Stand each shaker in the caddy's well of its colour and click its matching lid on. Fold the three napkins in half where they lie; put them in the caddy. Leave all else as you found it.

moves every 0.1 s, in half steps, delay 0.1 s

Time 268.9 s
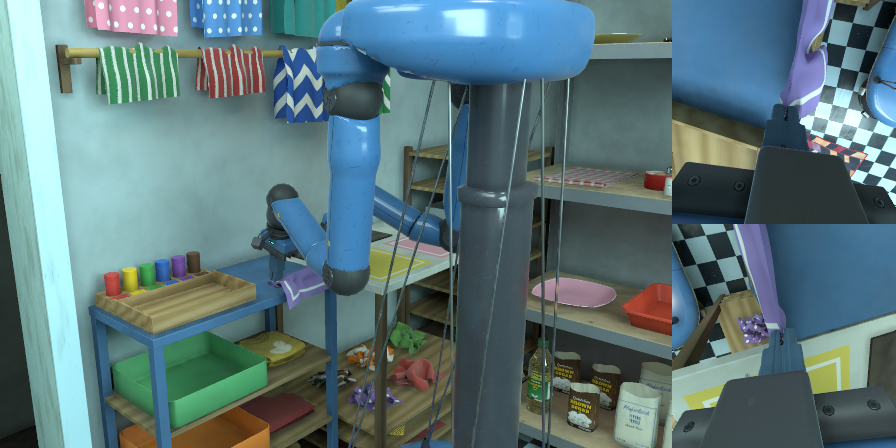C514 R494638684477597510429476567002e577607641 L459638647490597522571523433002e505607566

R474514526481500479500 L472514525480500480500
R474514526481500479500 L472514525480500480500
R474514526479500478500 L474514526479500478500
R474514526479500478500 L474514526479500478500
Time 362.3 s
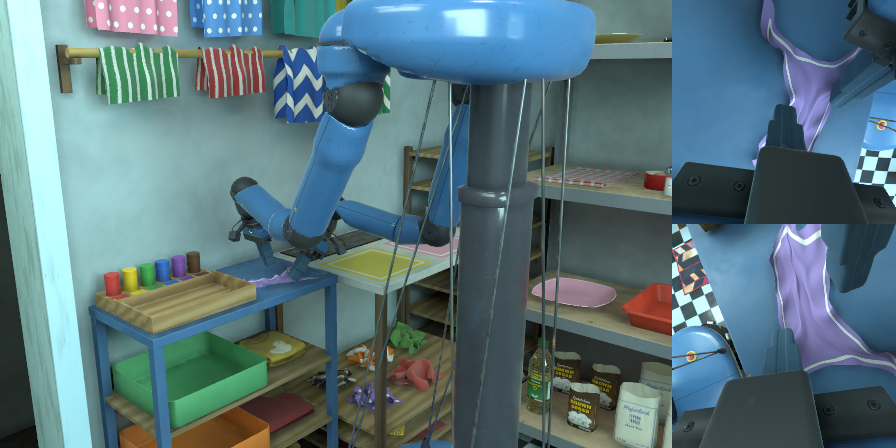C514 R469647674448579468448500585000e566605649 L454638682524594522568499427000e482592602

R499508502500500500500 L523520512508492492500
L516514509507494494500
L508508506
L503506503501498498500
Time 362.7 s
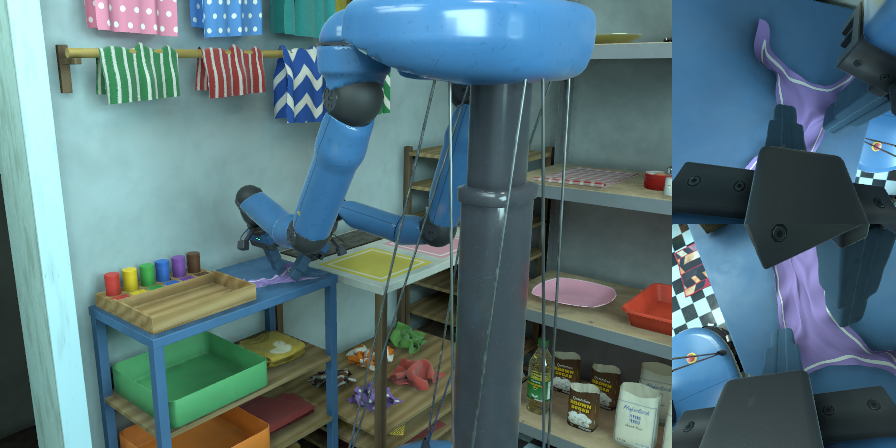C514 R469647674447578467448500585000e566605649 L459642685528592529572500431000e484594600

hold
hold
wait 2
R500502500 L500504500
R500496500 L502508501
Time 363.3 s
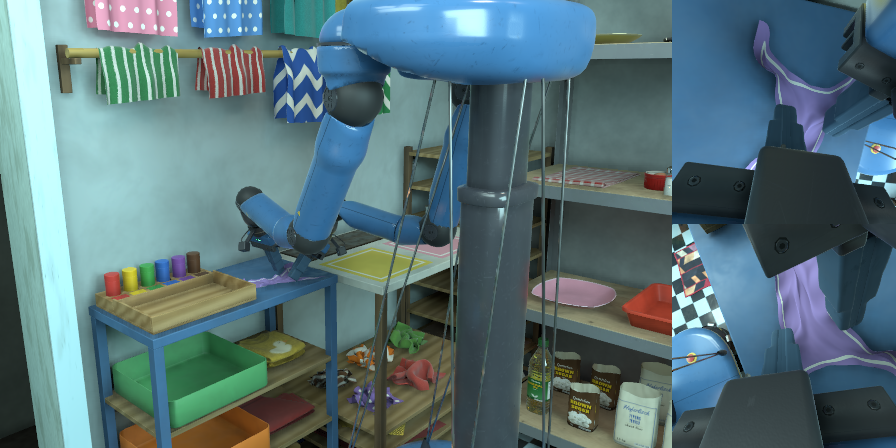C514 R469647674447578467448500585000e566605649 L459642685528592529573500431000e484594600

R499490502 L504512500
R498486504 L505512498
R494488504 L505512498
R491496505 L504510500
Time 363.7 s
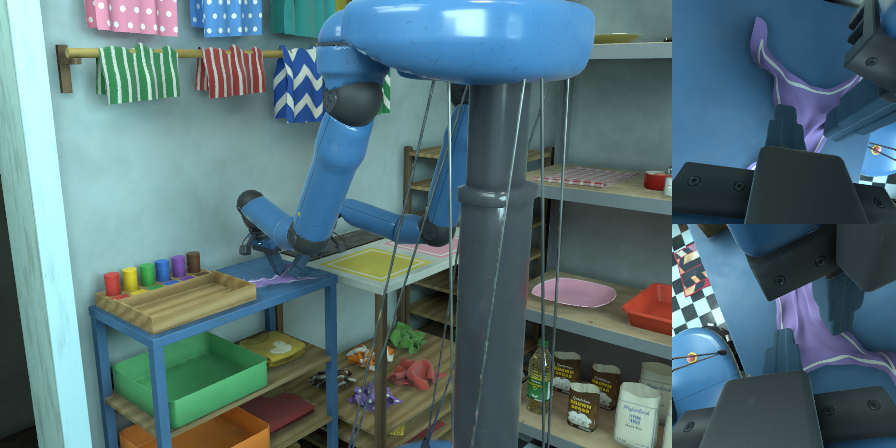C514 R468645675447579468448500585000e566605649 L460645685528592529573499431000e485595599

R493506506 L502510501
R496512505 L500510500
R499514502 L500510500
R500512500 L500508500
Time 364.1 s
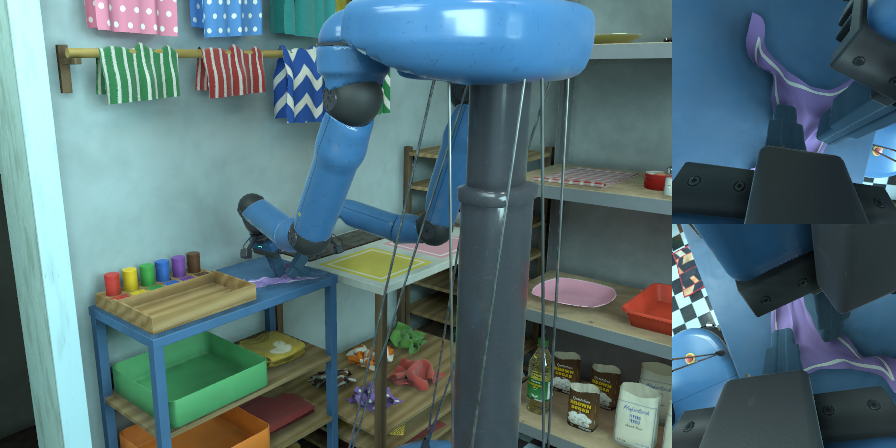C514 R467646676448579468448500585000e564605650 L460647685528592529573499431000e485595599

R501508498 L501508498
R500510500 L500510500
L497510501
L497510503
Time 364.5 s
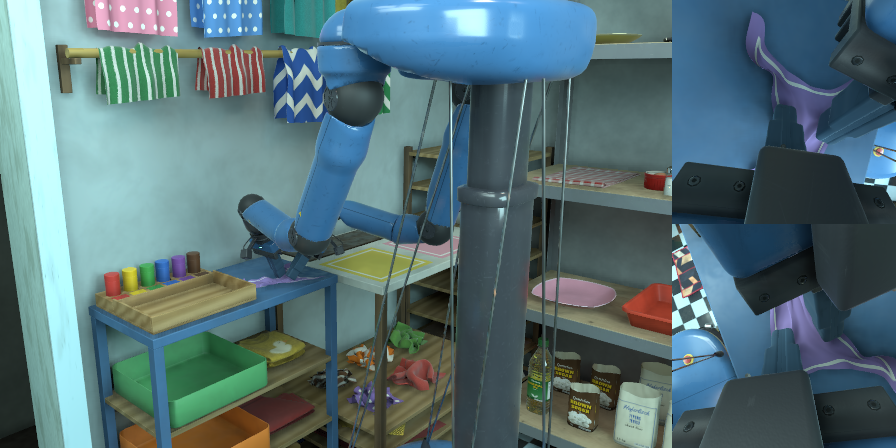C514 R467647676447578468448500585000e564604651 L460648685528591529573500431000e485595599

L492510508500500500500
L488510512
L485510513
L483510514
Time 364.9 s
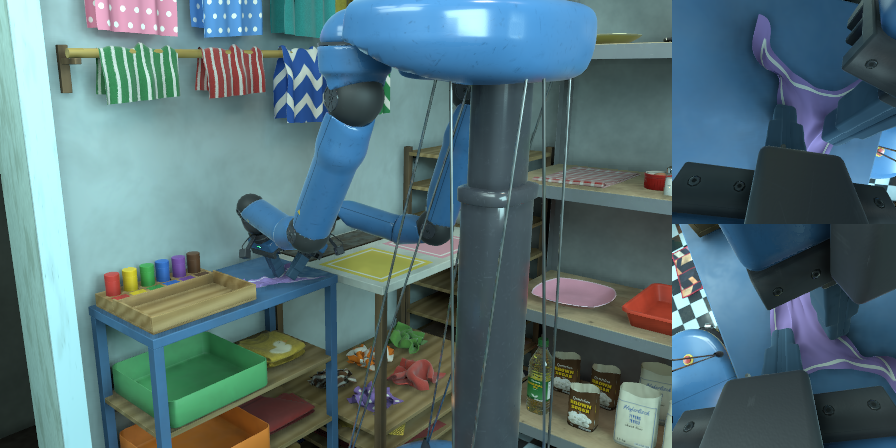C514 R467647676447578468448500585000e564605651 L459648686528591529572500431000e484594601

L482510516
L482510516
L480510515
L480510515
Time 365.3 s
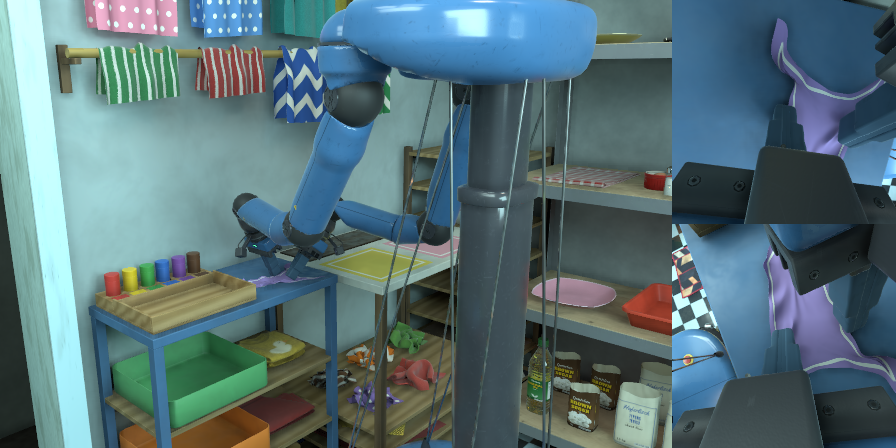C514 R467647676447578468448500585000e564605651 L456648689528591529572499431000e481591604

L482510516
L482510516
L482510516
L482510516
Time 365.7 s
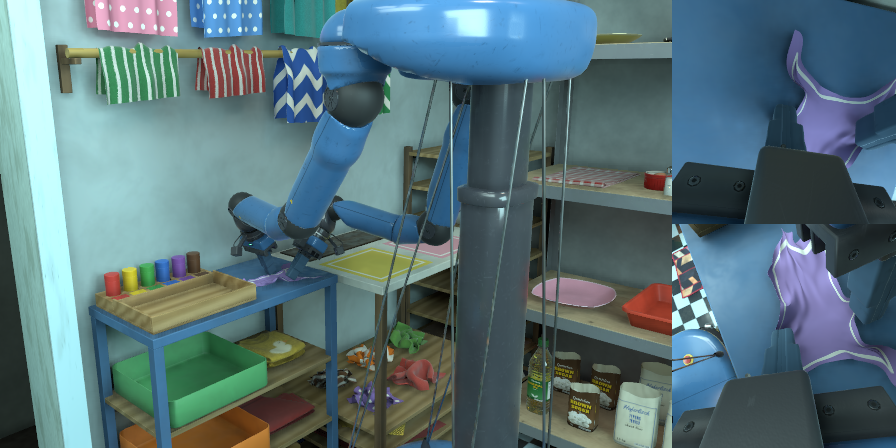C514 R467647676447578468448500585000e564605651 L452648692528591529572499431000e478588608

L482510516
L482510516
L482510516
L483510514
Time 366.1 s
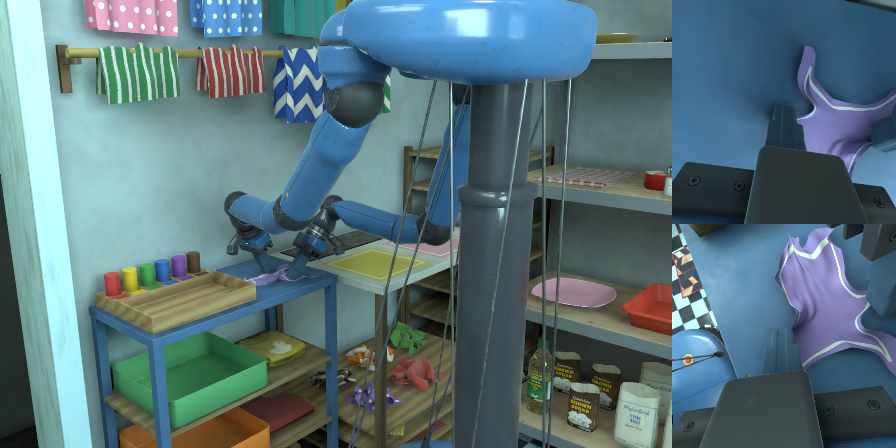C514 R467647676447578468448500585000e564605651 L449648695528591529572499431000e475583612

L483512514
L485512513
L490512509
L492512508
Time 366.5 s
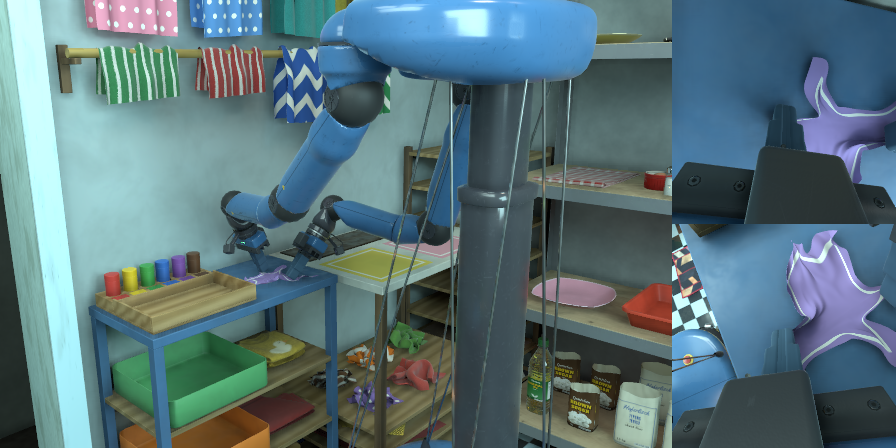C514 R467647676447578468448500586000e564605651 L447648698528591529572499431000e473579615

hold
hold
hold
L497508501
L497502501
